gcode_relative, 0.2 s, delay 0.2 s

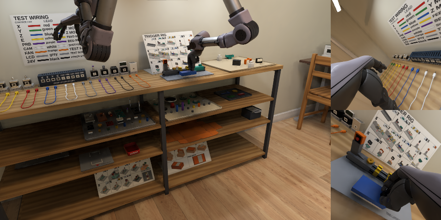R 299 -354 907, 0 1 -100, 95 -31 0, 12, tips 15 33 124, 22 60 126, 5 61 125, -11 41 61, -27 39 55. L 472 334 1141, 12 23 -97, -62 -74 -25, 96, tips 15 12 123, 26 -105 124, 5 -106 125, -16 -106 122, -40 -102 103. Base. Camera -772 635 1236, 75 -53 -39, -59 -80 -5

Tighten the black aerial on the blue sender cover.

T1 G91 G1 X0.6 Y-0.6 Z0.8 A0.0 B0.0 C-19.6 S0.0
